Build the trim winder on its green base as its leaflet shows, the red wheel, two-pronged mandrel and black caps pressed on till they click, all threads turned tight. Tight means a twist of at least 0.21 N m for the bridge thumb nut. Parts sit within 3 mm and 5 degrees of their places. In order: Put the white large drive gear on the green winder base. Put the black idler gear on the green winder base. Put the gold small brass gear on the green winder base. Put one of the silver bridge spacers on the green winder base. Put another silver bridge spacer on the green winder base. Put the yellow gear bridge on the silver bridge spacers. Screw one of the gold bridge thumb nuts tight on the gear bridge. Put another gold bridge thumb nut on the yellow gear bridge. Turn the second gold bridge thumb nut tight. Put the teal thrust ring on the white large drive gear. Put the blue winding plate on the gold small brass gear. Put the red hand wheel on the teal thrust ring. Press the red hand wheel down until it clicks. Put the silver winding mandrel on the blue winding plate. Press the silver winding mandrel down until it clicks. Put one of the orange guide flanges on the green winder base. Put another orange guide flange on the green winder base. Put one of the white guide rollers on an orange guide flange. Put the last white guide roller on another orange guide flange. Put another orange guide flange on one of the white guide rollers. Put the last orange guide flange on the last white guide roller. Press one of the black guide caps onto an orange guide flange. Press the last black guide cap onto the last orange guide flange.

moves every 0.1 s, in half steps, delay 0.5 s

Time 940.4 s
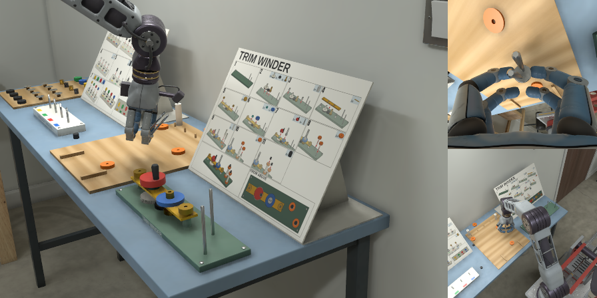C520 R447607569481597514500514401020t518482631i518519632m482513629r482487629e381497542

R532480395528432487500t500504498r500499500
R530484396529434485500i500494498r500499501
R530490394531434482500
R531496392530434478500
R534504393529434476500
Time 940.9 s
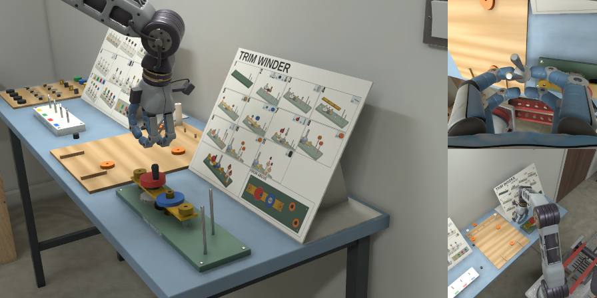C520 R455600541476594523558532425019t518483631i518518631m482510628r482489628e385498528

R533514397531436474500
R532524404530440472500
R527532417526448473500
R520538438521456478500
R512534464515470484500t500503498m500501500r500499500
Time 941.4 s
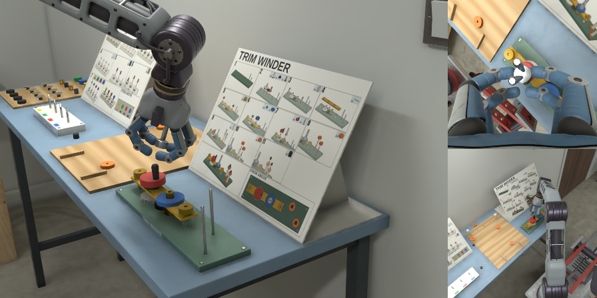C520 R464597513474591533593533483020t518483631i518519632m482512629r482488629e393506513

R504524485508482490500
R503510495503492495500
Rt500504498r500501500
R500500500t500505498i499492496m500498500r500502499
Ri499491496r500503499
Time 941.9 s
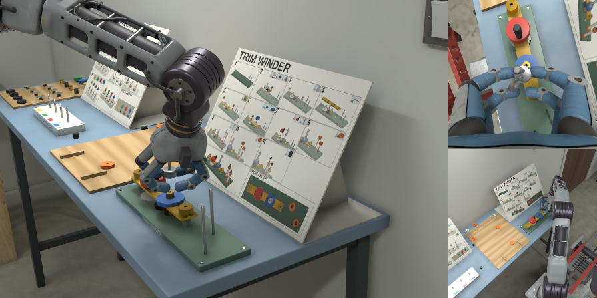C520 R471604492475587543593510535020t518483631i518519632m482512629r482488629e402520498

Ri499491496m500498499
Ri499492496
Ri499493497r500499500
Rt500504498i499493497m500501501
Ri499494497m500502501
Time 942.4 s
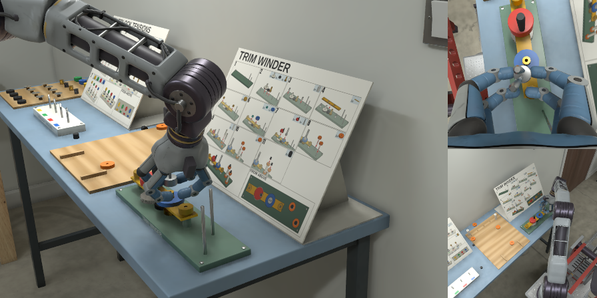C520 R472607491475586544591506540020t518483631i518518631m482512629r482488629e404522496

Ri499494498r500498501
Ri499495498m500502501
R499502504502496500500i499494498
R500510516501478496500i499494497
R499518529502460493500i499493497m500499500
R500520535502454493500i499493497r500501499
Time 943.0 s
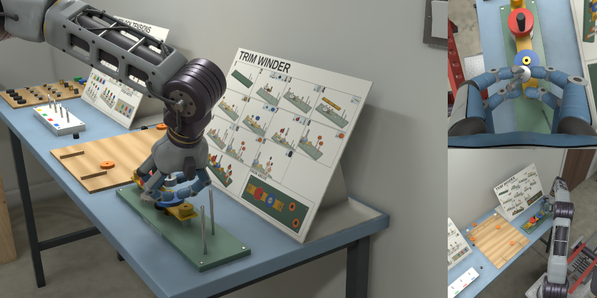C520 R471607491475586544591506540020t518482631i518518631m482511628r482489629e404522496

R499520531501458496500i499493497
R499520521501474496500
R500518508i499493497
R500512502500500500500
R500510502
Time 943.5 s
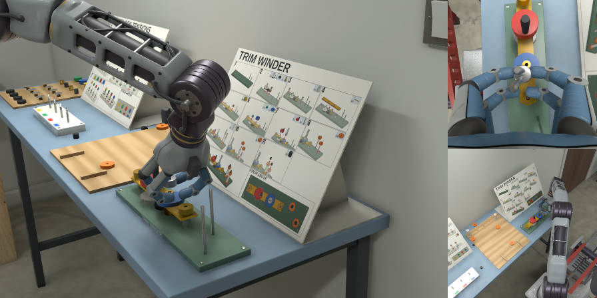C520 R471609494471587541584503554020t518482631i518518631m482513629r482488629e405523498

hold
hold
Ri499492496
Rt500505498i499492496r500501500
Ri499492496m500499500
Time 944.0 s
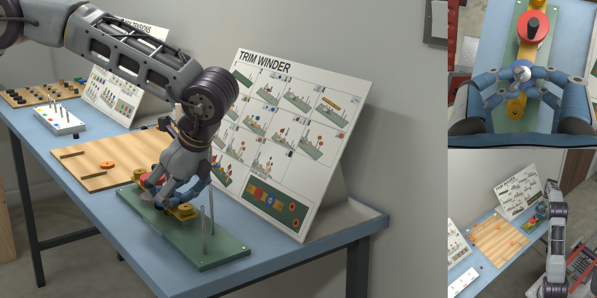C520 R471613498466587535572500570020t518482631i518518631m482511629r482488628e408525502

Ri499492497
R498502500
hold
hold
Rt500503499i499495498m500499500
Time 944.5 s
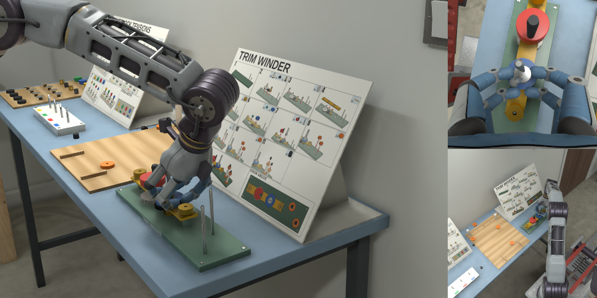C520 R471614498466587535572501570019t518483631i518518631m482511628r482489628e408526502

Rt500501500i500498500m500499500
Rt500499500i500501500m500501500r500499500
hold
Rt500499500m500502500r500498500
R500502500t500499500i500501499r500498500
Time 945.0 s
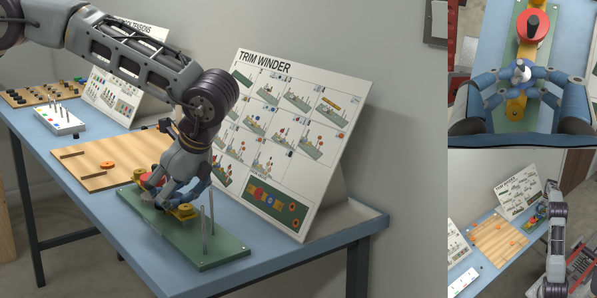C520 R471614498466587535572501570019t518483631i518518631m482511628r482489628e408526502

Rt500496500i500503499m500505501r500496500
Rt500492500i500507499m500512502r500490501
Rm500515502r500487502
Rt500497500i500504500m500516502r500490502
Ri500500499m500506501r500493502
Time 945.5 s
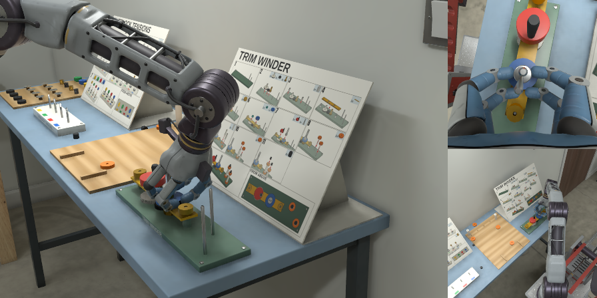C520 R471614498466587535572501570023t518481631i518520632m482512628r482488628e408526502

Ri500499500m500500501r500494503
hold
Rr500494503
Rr500494503
Rm500499500r500494504
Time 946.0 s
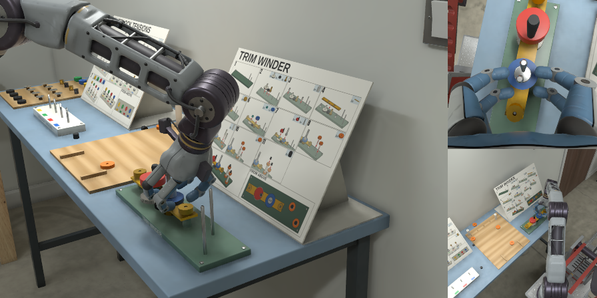C520 R471614498466587535572501570036t518474631i518526631m482527630r482478628e408526502

hold
R498502500498500499500
R500496498489500488500
R500490498481500480500
R501486498473500474500r500498502
R502484500471500472500r500503499
R501486498478500479500r500504498
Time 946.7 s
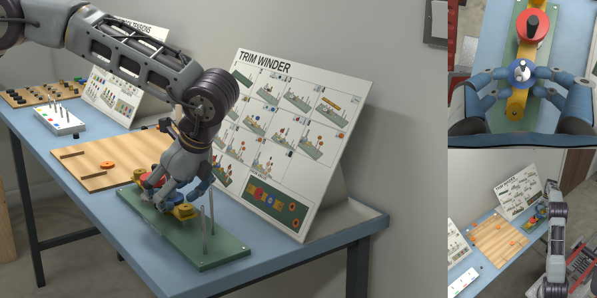C520 R471614498466587535572501570035t518475631i518525631m482525631r482475630e408525502

R502492500487500487500
hold
R500498500
hold
hold
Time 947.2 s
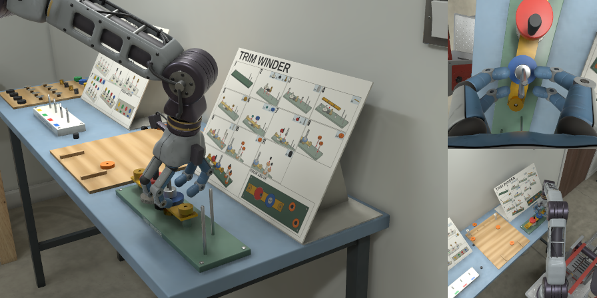C520 R472612497482597518572500570035t518475631i518525631m482525631r482471633e399513508

Rt500502500i500498500m500498500r500503500
R500502500t500505500i500494500m500495500r500506500
Rt500508500i500491500m500495500
Rt500509500i500495500m500495500r500505500
Rt500502500i500495500m500495500r500506500
Rt500501500i500496500m500495500
